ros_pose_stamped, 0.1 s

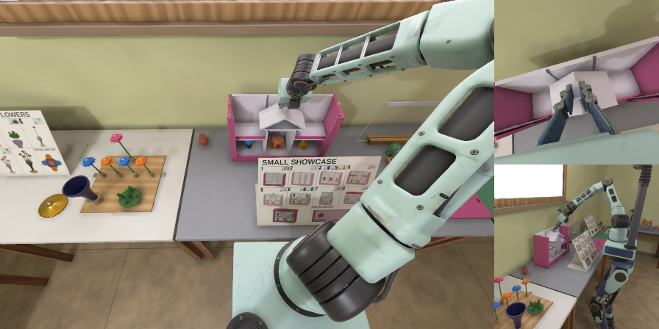R 610 -21 303, 58 -1 -82, -1 -100 0, 15. Base. Camera -9 134 810, 56 -1 -83, -1 -100 0
pose: {position: {x: 0.6098, y: -0.0213, z: 0.3028}, orientation: {x: 0.953, y: -0.006, z: 0.304, w: 0.004}}
gripper: {position: 0.0153}
base: {forward: 0.0000, left: 0.0000, turn_left: 0.000}

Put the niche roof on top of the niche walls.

pose: {position: {x: 0.6118, y: -0.0203, z: 0.3018}, orientation: {x: 0.953, y: -0.006, z: 0.304, w: 0.004}}
gripper: {position: 0.0004}
